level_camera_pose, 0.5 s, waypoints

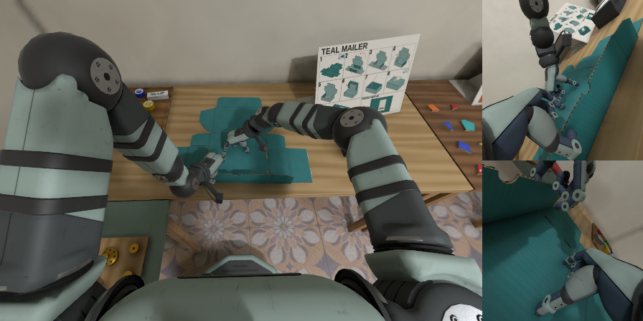R -20 631 442, -1 100 2, -100 -1 6, 55, tips 13 -7 104, 13 84 105, 5 37 61, -8 33 54. L -73 582 327, 10 97 22, -37 24 -89, 30, tips 13 -10 91, 13 -69 92, 5 -37 61, -8 -34 54. Base. Head -1 58. Camera 644, 0 85 53, 100 0 0
R495658361499600502400499506055t500500500i500500500m500500500r500500500 L482645332510597522463524411030t500500500i500500500m500500500r500500500 B500500500 E500500

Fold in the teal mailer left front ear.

R496662360500600500400500506040t499504501i500499501 L467637320505599510450511414036t500504503i500496503m500500501r500500501
